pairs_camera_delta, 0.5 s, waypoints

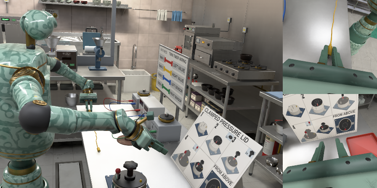R 77 203 1117, 75 52 40, 28 31 -91, 34. L -336 103 1939, 18 79 -59, -96 1 -27, 13. Base. Camera 708, 7 -95 -29

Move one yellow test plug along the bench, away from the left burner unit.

R: position x=+0 y=+0 z=+0 | L: position x=-1 y=+0 z=-2 grip=-13
